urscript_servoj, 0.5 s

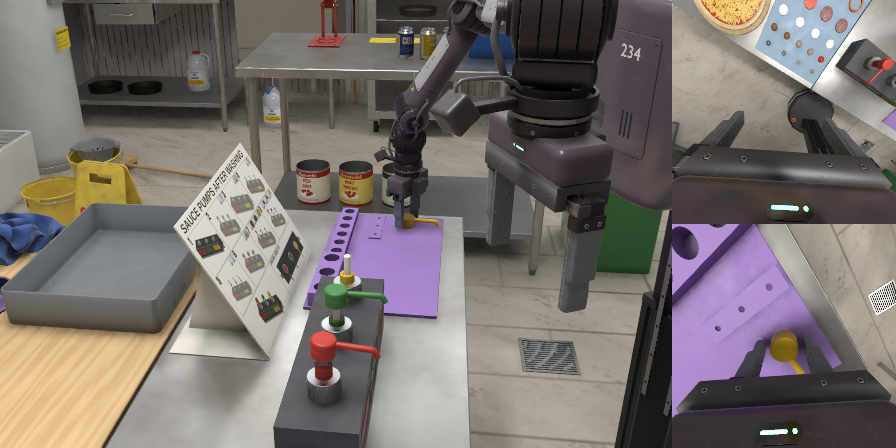R joints 73 93 -142 70 -23 20 -44, 147 -677 828, 0 0 -100, -84 -55 0, 53. L joints -19 139 28 99 -81 45 123, 457 342 1297, 0 0 -100, 0 -100 0, 110. Torso joints 864. Base. Camera 774 817 1601, -26 -86 -44, -96 29 -2
servoj([1.2790, 1.6220, -2.4823, 1.2148, -0.3933, 0.3465, -0.7620]) # right
rq_move(132) # right
servoj([-0.3360, 2.4257, 0.4818, 1.7243, -1.4083, 0.7803, 2.1507]) # left
rq_move(0) # left
set_torso([0.864])
set_base([0.000, 0.000, 0.0000])

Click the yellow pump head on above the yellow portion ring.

servoj([1.2641, 1.5951, -2.5075, 1.1992, -0.3521, 0.3595, -0.7270]) # right
rq_move(197) # right
set_base([0.000, 0.000, -0.0001])
